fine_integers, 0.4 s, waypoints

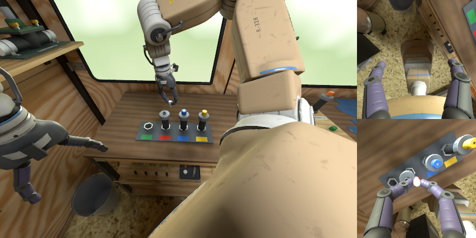R 381 -390 209, -1 -15 -99, -100 -4 2, 10, tips 0 -13 146, 0 14 146. L 347 -2 252, 0 0 -100, 0 -100 0, 126, tips 0 75 146, 0 -74 147. Base. Head -52 45. Camera 78 -66 541, 43 -56 -71, -79 -62 0
38133,-39022,20933,21820,-20902,1400,987,0,-1274,14564,0,1373,14620,34747,-153,25245,-31395,4,12,12610,0,7455,14602,0,-7402,14656,0,0,0,-9073,7861

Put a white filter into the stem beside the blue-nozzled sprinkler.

40929,-37243,19345,22861,-19973,1564,0,0,-359,14129,0,-107,14034,34727,-196,25275,-31390,4,1,12610,0,7456,14602,0,-7402,14656,8,5,1,-9063,7862
